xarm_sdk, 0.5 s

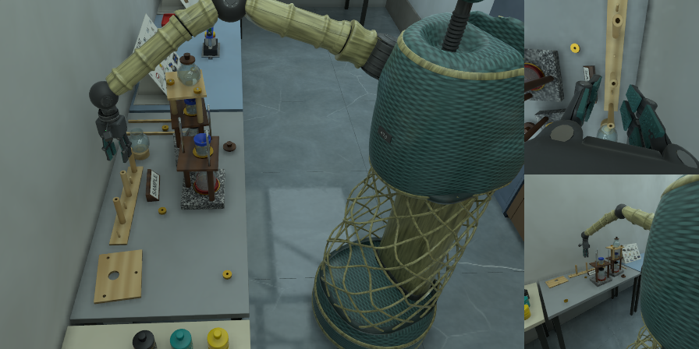R 933 -457 961, 1 4 -100, 81 -58 -1, 44. Base. Camera 993 786 1972, -32 -65 -69, -91 42 2
arm.set_servo_cartesian([932.9, -457.1, 961.1, -179.2, -2.0, 54.4])
arm.set_gripper_position(337)
base.move(0.0, 0.0, 0.0)

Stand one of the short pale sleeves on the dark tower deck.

arm.set_servo_cartesian([937.9, -461.0, 901.7, -179.7, -0.2, 53.2])
